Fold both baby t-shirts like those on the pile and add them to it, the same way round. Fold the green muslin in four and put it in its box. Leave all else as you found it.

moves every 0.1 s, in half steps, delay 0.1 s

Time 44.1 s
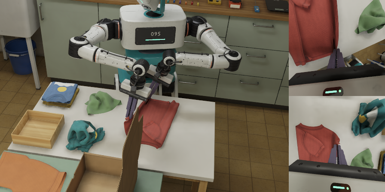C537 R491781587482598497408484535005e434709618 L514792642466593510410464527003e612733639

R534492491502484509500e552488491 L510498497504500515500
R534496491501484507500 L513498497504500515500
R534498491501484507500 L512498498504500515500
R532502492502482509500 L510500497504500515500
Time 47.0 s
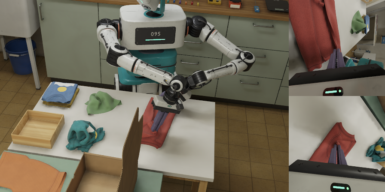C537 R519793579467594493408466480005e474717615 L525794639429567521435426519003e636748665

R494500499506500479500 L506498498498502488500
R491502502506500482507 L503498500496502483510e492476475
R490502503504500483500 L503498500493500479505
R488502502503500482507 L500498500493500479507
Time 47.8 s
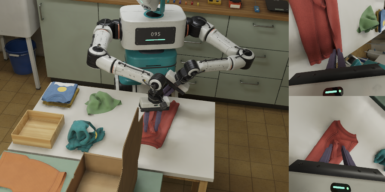C537 R515794579495600498403495478040e452718614 L527793638449585516419447524006e631739655

R495502504 L500500500493500479500
R497502505502500496500 L500502500495500478503
R498502507500500497500 L502504499495500478500
R496502508 L501502502495500478503
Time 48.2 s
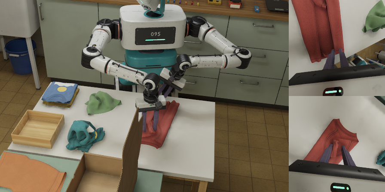C537 R514794580501600500402501478040e446719614 L527793638464593511411462526018e624734648

R499502508499500498500 L501502502494500477500
R501502507 L502504499492500478500
R502502509500500497500 L502504499495500481500
R508502509 L506504501496500483500
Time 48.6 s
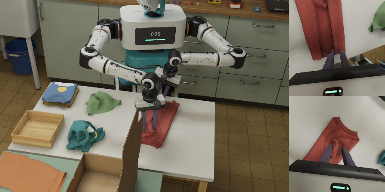C537 R514795582503600499402502478040e444720614 L527794638480598506406479528021e616730641

R516500507 L507504499496500483500
R525500508 L509504498494500484500
R529500507e526496497 L512504495494500484500
R532500505e529496497 L512502495496500485500
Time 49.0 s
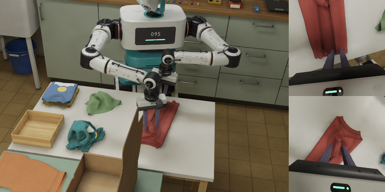C537 R517795584504600499402503478040e446720614 L529795638493600502404492528021e609727637

R532500505e527494498 L513502497497500487500
R529502507e527496498 L515500496497502490500
R528500506e526502497 L515498496e503490497
R529498504 L516498497
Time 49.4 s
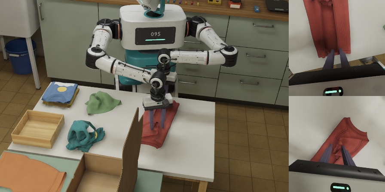C537 R524795585503600499402503478040e452719613 L531795636503600499404503529021e605725635

R529498504 L517498496
R524500504 L515498496
R517498504498506501500 L512494495
R510492502500510503500 L510490497501500502500
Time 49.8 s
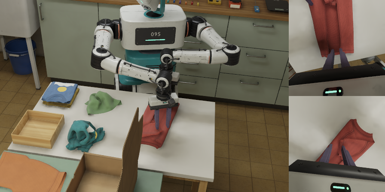C537 R530795586503600499402503478040e458720613 L535795636503600499404503529021e608723636

R507484502501512502500 L510484497
R507478502501512502500 L510478497501500502500
R506474501501512502500 L507474499501500502500
R503472500501510502500 L507474499500500503500
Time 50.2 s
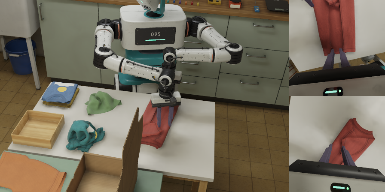C537 R532792587502600499401502487040e460718613 L537791635502600500404502529021e611722638

R503476500500508503500 L504478499
R501482502500506503500 L502484499501500502500
R500492500501504502500 L500492500
R499498498
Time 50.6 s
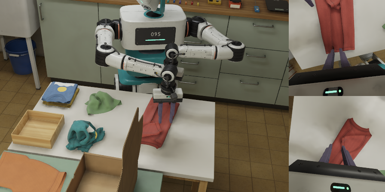C537 R532786587500600500400500493040e462716614 L538787635500600500404500529021e613720639

hold
hold
R484496508499494498500 L506496498500506500500
R466490518499486498497 L512494495500514503503
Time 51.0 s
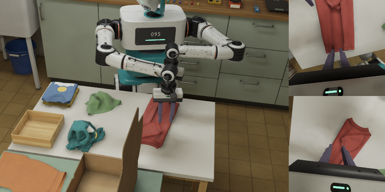C537 R532786587500600500400500494040e462715614 L538786635500600500404500529021e613720639

R449486526497480497500e436482501 L516492494500522503500
R440484534499474498500 L521492493500526503500
R432482540499470498500 L522492492498530504500
R432484543500466497496 L523492494499534506504
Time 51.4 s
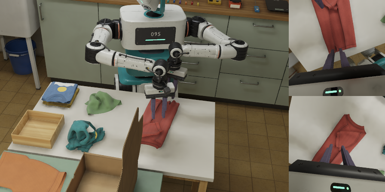C537 R522783592502600498402501480037e449713614 L542785633498600500410498543021e618720642

R437484544499466496500 L522492495500536503500
R445486543497466497500 L519494495500536503500
R455490542499466498500 L516494494500534503500
R465492542499466498495 L515496496499534506503
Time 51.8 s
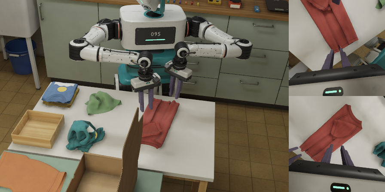C537 R509780602506600497411504455033e431712618 L546783632495600501424495565025e623720646

R476494540499468498500 L510498497499534506500e513498513
R489498540499468498500 L506500498500536503500
R501500543499472498500 L503500500498536501500
R511502545499476498500e504494499 L501500502497534503500
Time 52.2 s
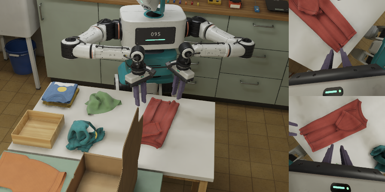C537 R503779611508600496425504434028e423712622 L549782631492600503444493583028e627721648

R522504549500478500500 L500502503497534503500
R528506552500480500500 L498504504497534503500
R532508554499480498500 L498504504497534503500
R536510556497480500500 L498504504497534503500
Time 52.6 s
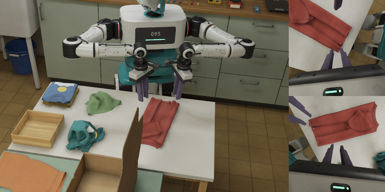C537 R508780622509600497437503422028e426712620 L548783632491600503468494595028e627722649

R539512556497480500500 L498508504497536503500
R538514552499478498500 L498510504497536503500
R534516547499478498500 L498510504497534503500
R530520543499480498500 L498512504496534501500
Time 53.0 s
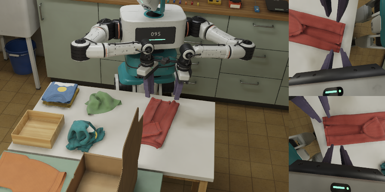C537 R516782633510599496450502413028e436712617 L548784633490599503495496600028e628723649

R525522534499480498500 L498514504494534502500
R520524525499480498500 L498516504497534503500
R513528515497484500500 L498522501498526501500
R506534508497488500500e513512497 L500528500498518501500
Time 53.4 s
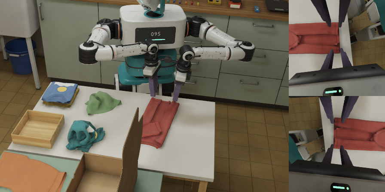C537 R522787641512599496464501407028e445715615 L548787634489599503521499598028e628726649

R501538502e500516497 L500534500498510501500
R500536500502498499500e500520500 L500536500
R500524500 L500524500e501504502
R500508500500500500500 Le501498502
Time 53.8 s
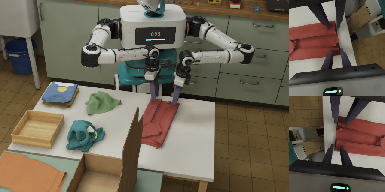C537 R522795642512599496470500405028e446718614 L548794634488599504530500595028e628730650

L500500500
hold
hold
R500504500 L498504501
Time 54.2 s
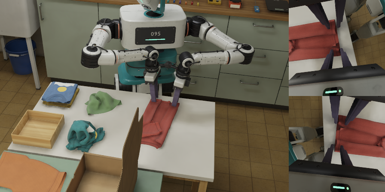C537 R522796642512599496470500405028e446718614 L548796634488599503530500596028e628730650

R502510499 L498508501
R502514499 L500508500
R502514499 L499506498
R500506500
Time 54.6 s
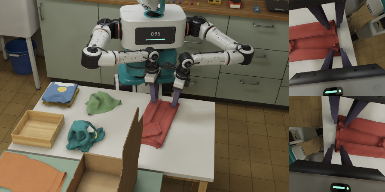C537 R523797642512599496470500405028e447719614 L548797634488599503530500596028e628730650

L500502500
R500504500
L500502500
L500504500
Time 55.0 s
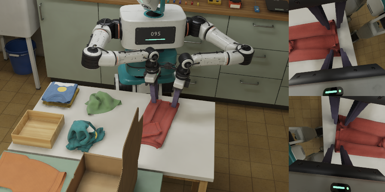C537 R523797642512599496470500405028e447719614 L547797634488599503530500596028e628730650

R500506500502500499496 L500504500500500500492
hold
L500504500
R500504500
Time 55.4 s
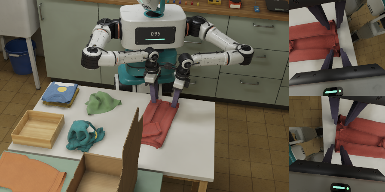C537 R523797642512599496470500405024e447720614 L547798634488599503530501596028e628731650

R500504503501500502497 L500504500
R500506503501500502490 L501506502503500500503
R498504501502500499497 L501506502503500500497
R497504500502500499500 L500504500
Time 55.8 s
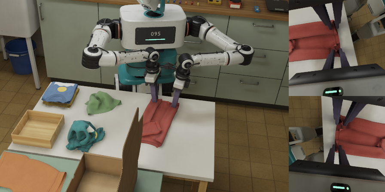C537 R523797642512599496470499405014e447719614 L547798634488599503529500596021e628731650

R499506498503500500493 L499504498500500500490
R497506497501500502493 L499506496
R498504494500500500491 L500506497502500499495
R498506494
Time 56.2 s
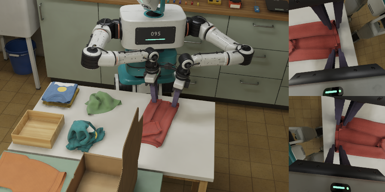C537 R523797642512599496470500405018e447720614 L547798633488599503529501596008e628731650

R498506494500500500491 L500506497502500499497
R496504495 L499506496
R498504494 L499506496
R497504497501500502495 L499504496
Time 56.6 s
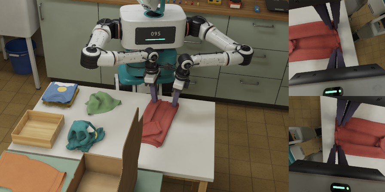C537 R522797641512599496470500405008e446720614 L547798633488599503529500596004e627731649

R496506495 L499504496
R498506494 L498506494500500500490
R498504494 L498506494
hold
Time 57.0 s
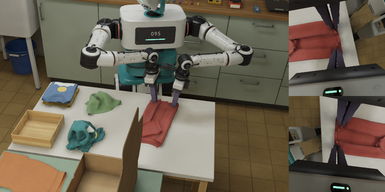C537 R522797640512599496470500405004e445720614 L546798632489599503529500596003e627731649

R497506497
hold
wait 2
R497496497503500500500 L500496497503502500500
R496486495506500498500 L501486494504502499500
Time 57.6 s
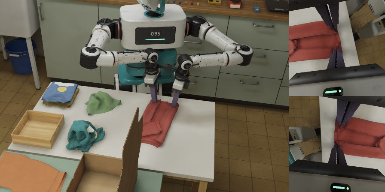C537 R522797640512599496470500405004e445720614 L546798632488599503529500596003e627731649

R494474492509500498500 L499474493509500498500
R494464492510500497500 L500464490510500497500
R494460489510500497500 L500460487510502497500
R493460485512500498500 L499458486512502495500
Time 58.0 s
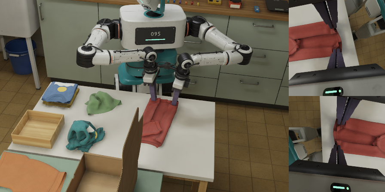C537 R521792638514599502470506405004e440718615 L546792630490599509530494595003e625728647

R493460482512500498500 L496458483510502497500
R493460479509500498500 L493458479509500498500
R492460478506500498500 L492460478507500499500
R492462475506500498500 L492462475506500498500
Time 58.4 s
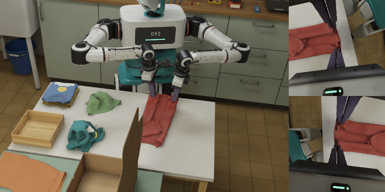C537 R519783635516598510471514405004e435716617 L546783626492598517531486594003e620724643

R493466472506500498500 L493466472
R492468471504500499500 L492468471503500497500
R492470468 L489470468
R489472465 L488474466
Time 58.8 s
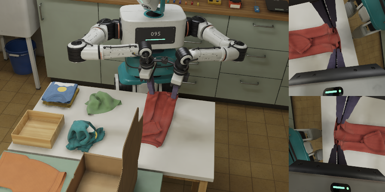C537 R518775629517598514471518406004e431714618 L544775620494598520531483594003e615720640

R489476465502500499500 L492476465
R491480466 L491480466
R493486472 L490486472
R493490479501500502500e497488503 L495490478500500500500
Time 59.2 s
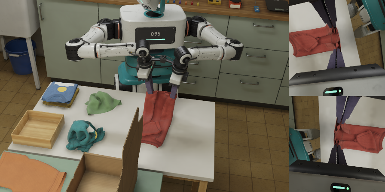C537 R515770621518597515471519406004e429713619 L541770613494598521531482593003e609717637

R495494488e498490501 L498494488e490490498
hold
hold
hold
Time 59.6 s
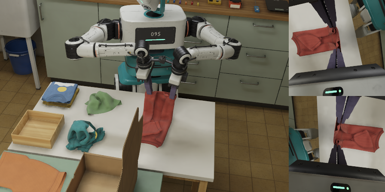C537 R514768618517597515471520406004e429711619 L541768610494598521531482593003e607716636

R499496493 L498496491
R496492483497500500500 L493492482498500501500
R493490472 L490490472496500501500
R491488464496500501500 L489488465496500501500
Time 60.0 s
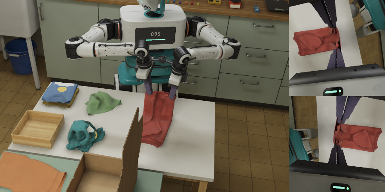C537 R514767616517597514471519406004e429711619 L540767608493598520531483594003e606715636

R489490458 L487488459496500501500
R487492456496500501500 L486492455494500502500
R486496455494500502500 L486496455491500502500
R488498453491500502500 L486500455491498502500
